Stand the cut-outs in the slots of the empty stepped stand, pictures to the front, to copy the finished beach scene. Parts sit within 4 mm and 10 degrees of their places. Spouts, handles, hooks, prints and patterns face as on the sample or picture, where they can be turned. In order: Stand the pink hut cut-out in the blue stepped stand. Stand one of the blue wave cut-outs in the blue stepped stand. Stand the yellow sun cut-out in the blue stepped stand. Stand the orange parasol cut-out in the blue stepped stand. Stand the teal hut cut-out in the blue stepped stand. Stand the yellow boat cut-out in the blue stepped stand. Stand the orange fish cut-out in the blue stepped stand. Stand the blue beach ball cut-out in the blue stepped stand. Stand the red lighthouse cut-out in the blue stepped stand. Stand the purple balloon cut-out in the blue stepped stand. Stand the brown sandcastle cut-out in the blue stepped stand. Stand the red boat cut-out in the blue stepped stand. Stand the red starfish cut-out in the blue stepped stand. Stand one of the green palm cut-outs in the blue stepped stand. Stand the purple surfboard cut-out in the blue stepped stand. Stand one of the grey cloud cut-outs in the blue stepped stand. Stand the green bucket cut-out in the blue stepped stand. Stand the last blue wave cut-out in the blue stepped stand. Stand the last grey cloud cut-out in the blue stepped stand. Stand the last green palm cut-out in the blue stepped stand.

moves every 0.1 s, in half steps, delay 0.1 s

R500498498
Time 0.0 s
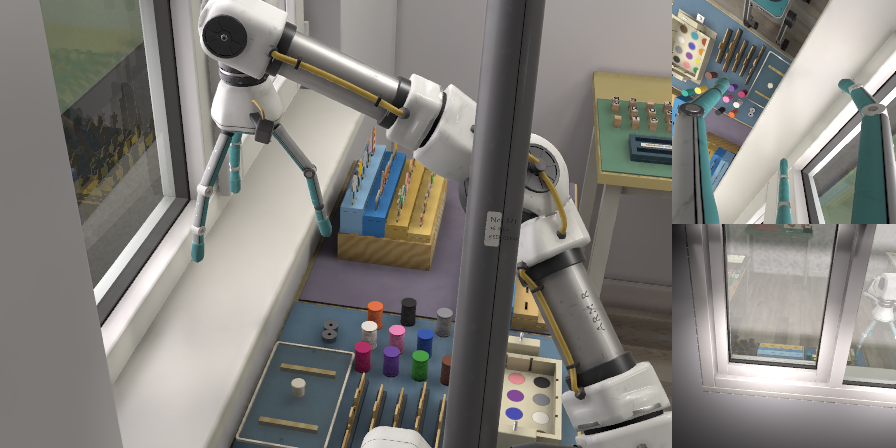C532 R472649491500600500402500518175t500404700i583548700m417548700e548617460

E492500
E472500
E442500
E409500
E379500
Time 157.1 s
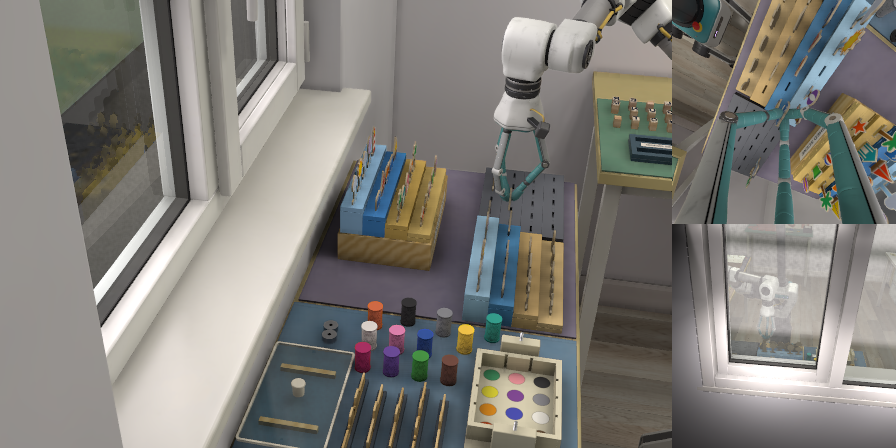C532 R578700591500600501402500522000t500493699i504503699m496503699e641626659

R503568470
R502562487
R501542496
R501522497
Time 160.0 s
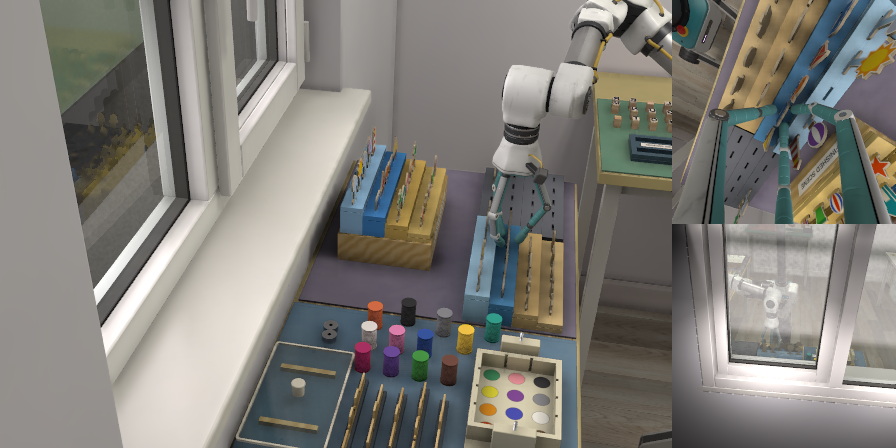C532 R578718586499600498402499522026t500480699i517510700m484510699e635632658

hold
R499476498
R496450501
R497420516
R500406534e532476513
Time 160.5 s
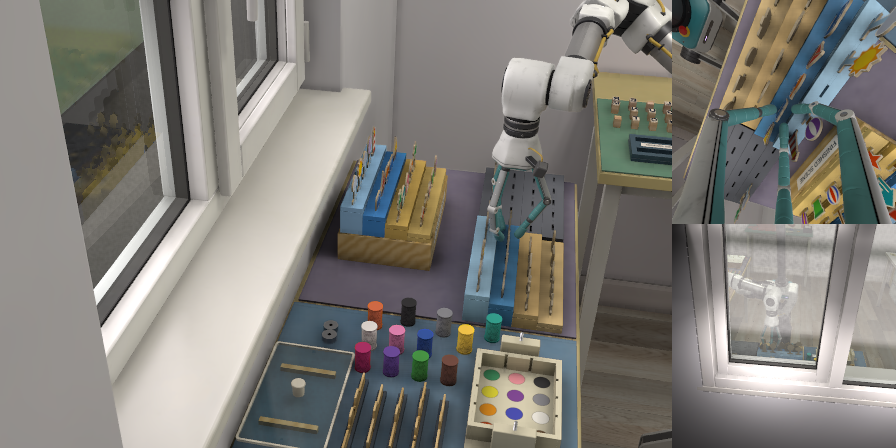C532 R577713586499600498402499522026t500480699i517510699m483510699e636631658

R505410568e547482533
R508426596502500499500e554494550
R508454621e557514565
R509478632e557526570
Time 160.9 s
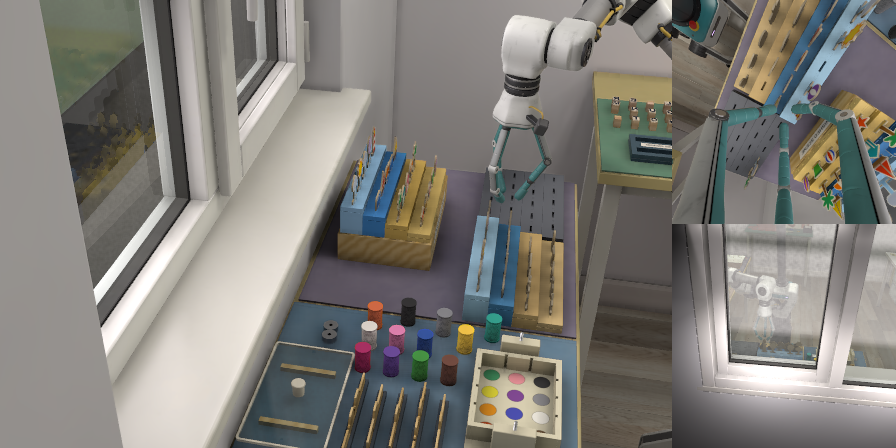C532 R578699598499600498402499522027t500480699i517510699m483510699e643627662

R509496636e557534570
R509502636e553538565
R511508635504500499500e554542562
R510518634e550542555
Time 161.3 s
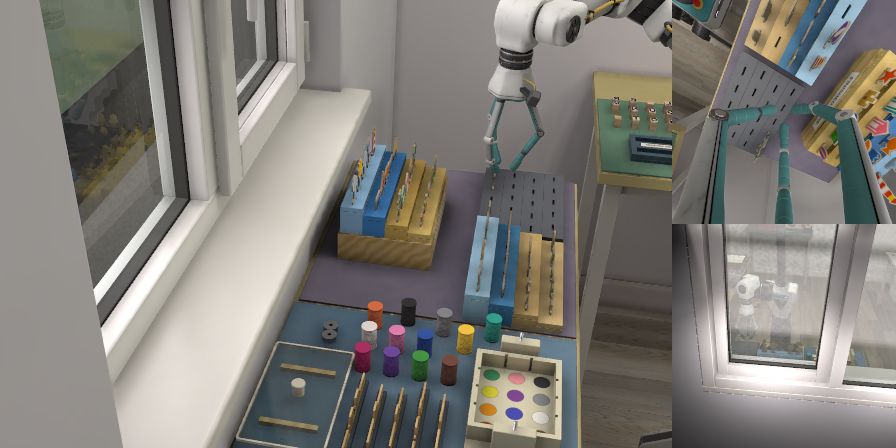C532 R579698622499600498402499522027t500480699i517510699m483510699e654632674

R508534628e544546551
R509548617e541550548
R506566590e530552541
R505576559e516548530
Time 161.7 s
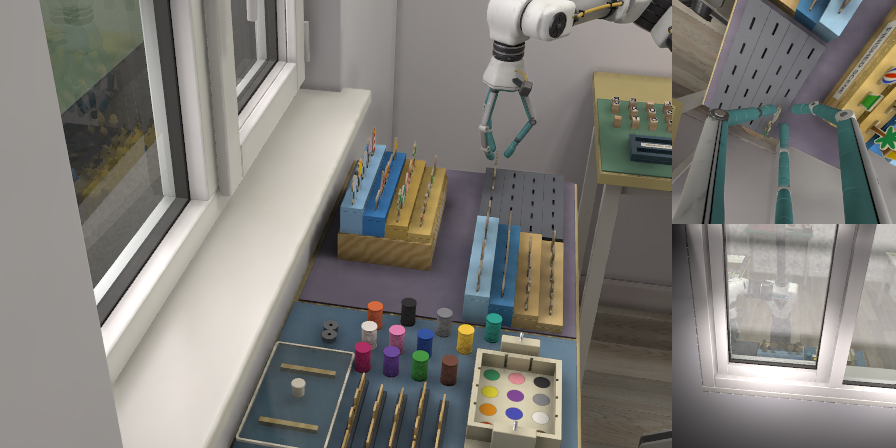C532 R580704644500600499402500522027t500480699i517510699m483510699e662639684

R503572528e506536519
R501558508
R502536499
hold
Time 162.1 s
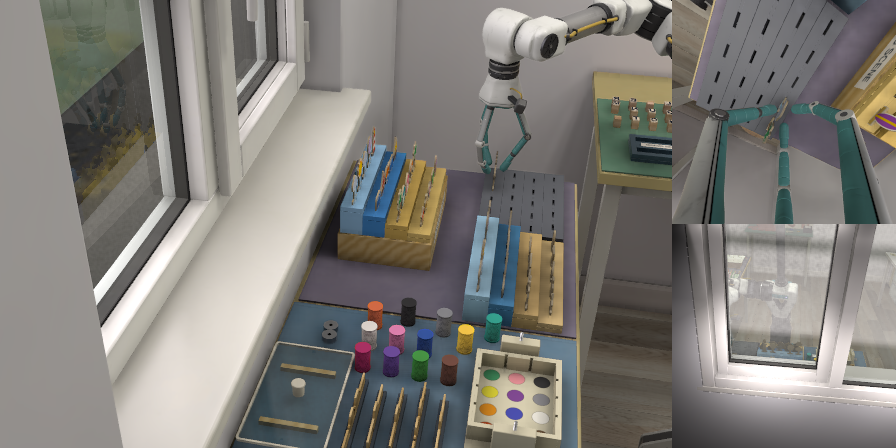C532 R581716650500600500402500522027t500480699i517510699m483510699e665645688

hold
hold
R503502497t500503500i498499500m502499500
R508504498t500505500i496498500m504498500
R508504498t500505500i496498500m504498500
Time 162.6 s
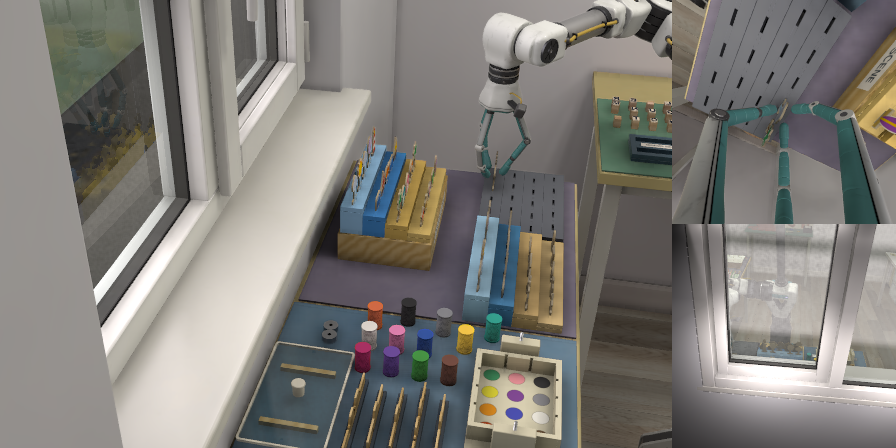C532 R581718650500600500402500522025t500481699i517510699m484510699e665646688

Rt500505500i496498500m504498500
Rt500505500i496498500m504498500
Rt500505500i496498500m504498500
R501494497t500505500i496498500m504498500
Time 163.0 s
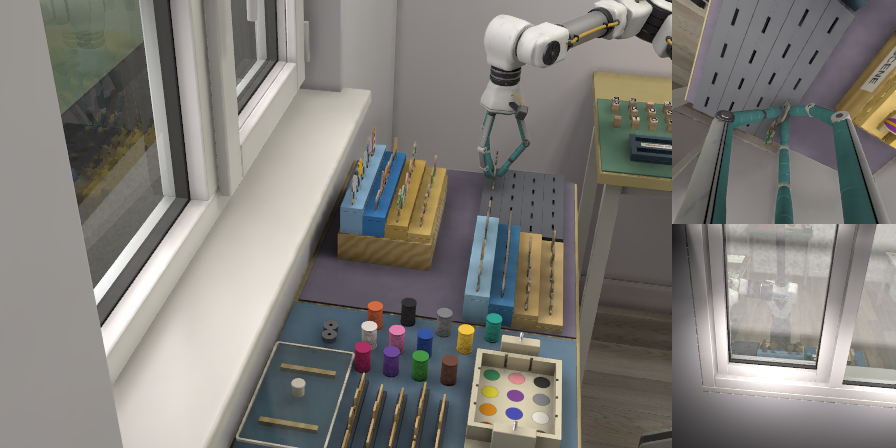C532 R582719650500600500402500522012t500489699i512507699m489507699e666647689

R501484497t500505500i496498500m504497500
R501462496t500500499i496497500m504497500
R499438492t500503499i498498499m502498499
R496410476t500509497i493495496m507495496
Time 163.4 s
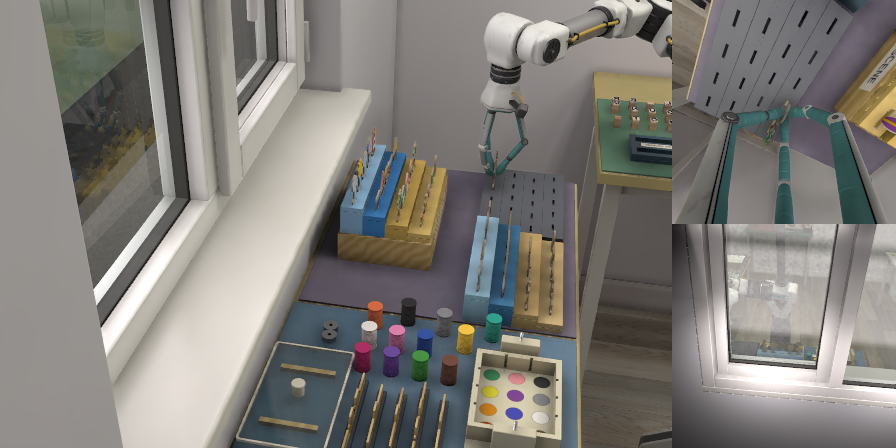C532 R582717650500600500402500522005t500492700i508505700m493505700e666646688

R493394458t500515495i488492494m512492494e481450468
R486390433t500515494i486490493m514490493
R482400413i486490493m514490493
R478418396t500513495
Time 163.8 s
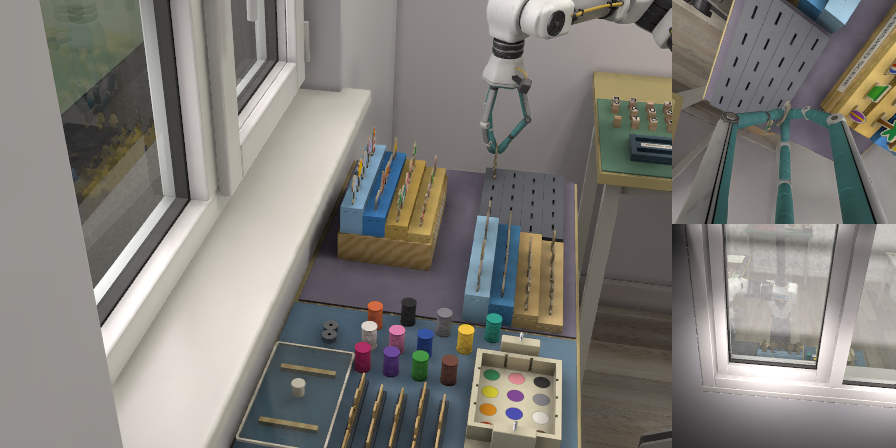C532 R580701644499600500402500522000t500494699i505505698m495505698e663638684

R477436384e442454437
R475454373e440456431
R474470370e436464428
R473484366e434474427
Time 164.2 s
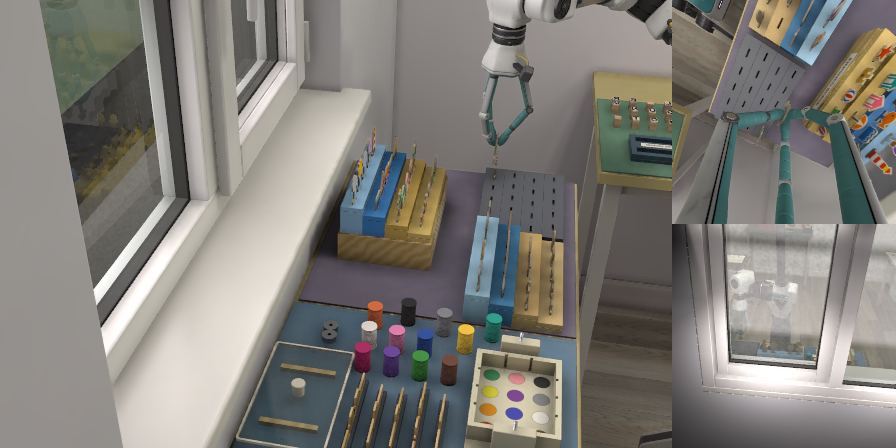C532 R576689626500600500402500522000t500494699i505505698m496505698e654629673

R471494366e433480423
R473496366e436482420
R473498366e434486414
R473498366e440488412
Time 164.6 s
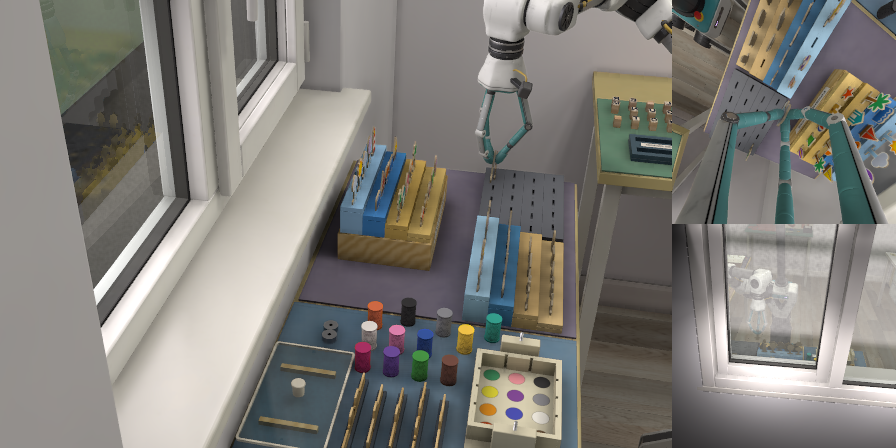C532 R571687603500600500402500522000t500494699i505505698m496505698e643624659

R472502370e442494412
R477516385e447502421
R481534403e452512436
R488558437e464522468
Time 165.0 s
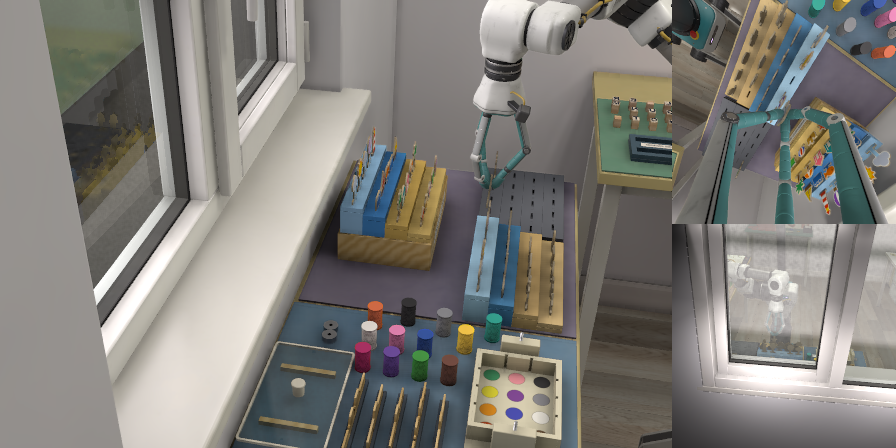C532 R566688581500600500402500522000t500494699i505505698m496505698e633622643

R493574465
R500576487
R501564496
R501540497
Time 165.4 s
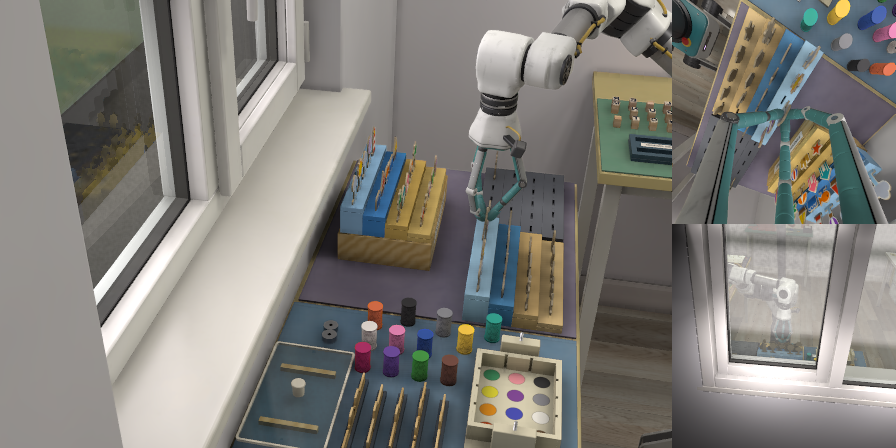C532 R564699573500600500402500522000t500494699i505505698m496505698e628625639

R503522497
hold
hold
hold
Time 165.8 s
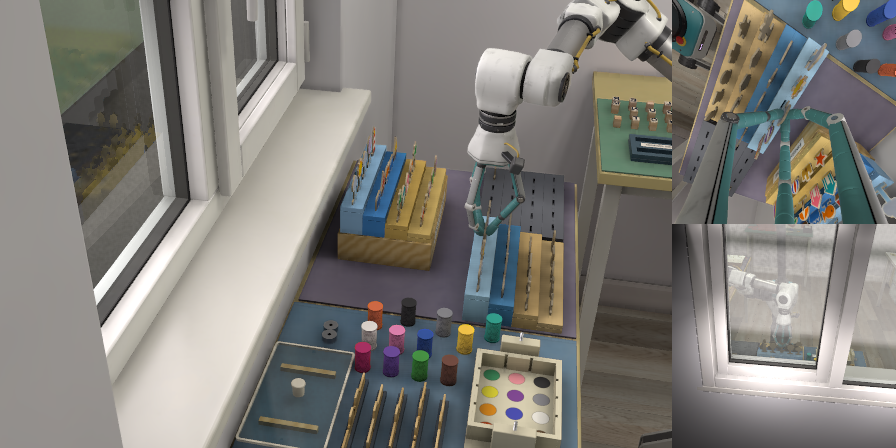C532 R564705573500600500402500522000t500494699i505505698m496505698e627628640

R504500499
R506504498
R506510498
R504514499501500497500
R496516499499500492500
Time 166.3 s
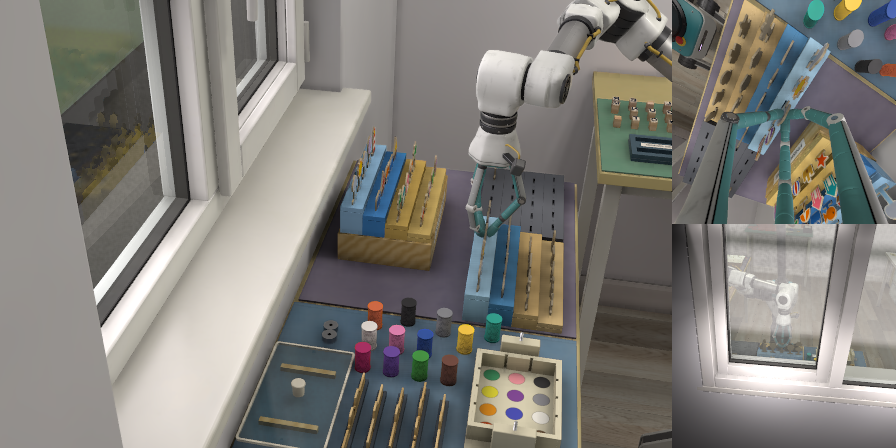C532 R565706573500600500402500522000t500494699i505505698m496505698e627628641

R491516499498500488500
R491512499499500490500
hold
hold
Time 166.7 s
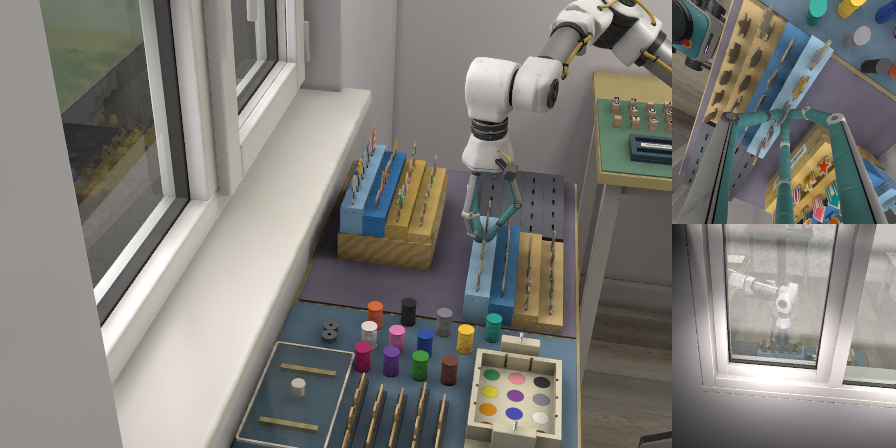C532 R564709573505600499403505522000t500494699i505505698m496505698e624631640

hold
hold
Rt500496499i503502499m497502499
Rt500497499
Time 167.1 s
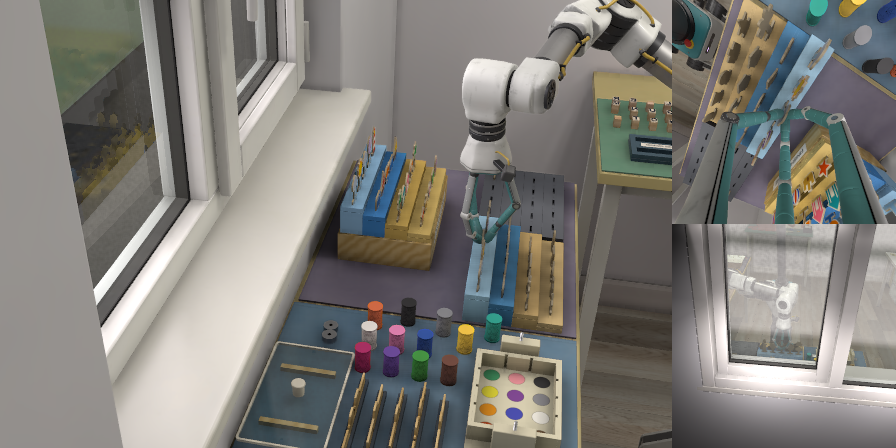C532 R564709573506600499403506522000t500494699i505505698m496505698e624631639

Rt500497499i503502499m497502499
Rt500496500i505502500m495503500
Rt500494501i506503501m493503501
Rt500492502i508503502m492503502
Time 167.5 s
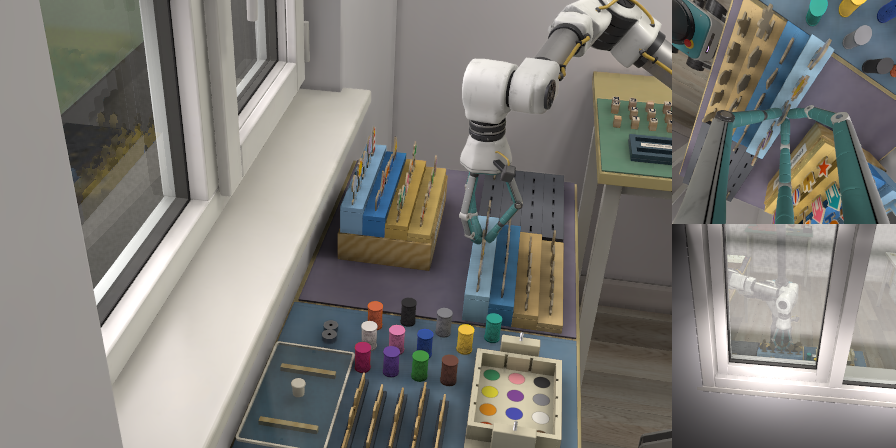C532 R564709573506600499403506522009t500489698i509507697m492507697e624631639

Rt500493501i506502502m494502502
Rm497501501
hold
hold
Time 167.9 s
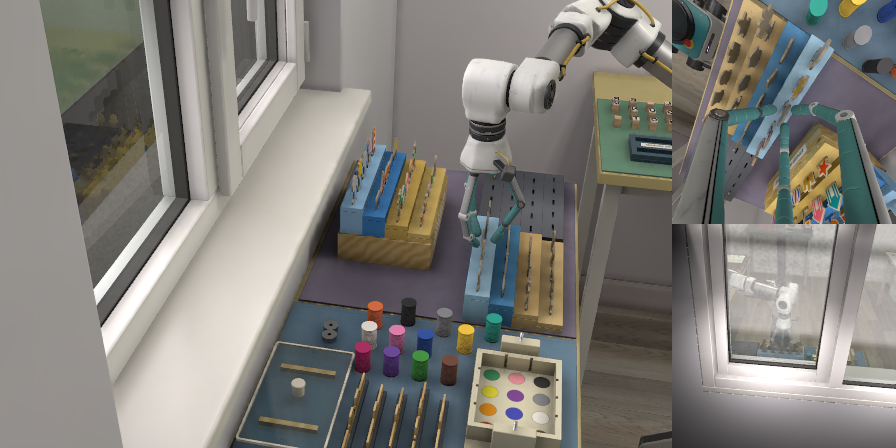C532 R564709573506600499403506522027t500480699i517510699m483510699e624631639

R497478499e499494492
R494460502e505486490
R496444514
R504442532
R515448565
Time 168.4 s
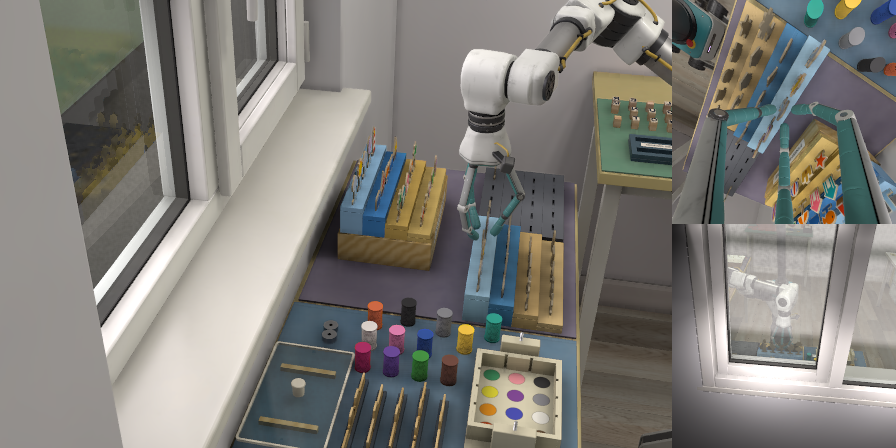C532 R563704574506600499403506522027t500480699i517510699m483510699e625629638

R524456591
R528468611501500502500e550500582
R529478619e555502583
R532486622501500502500e560508586
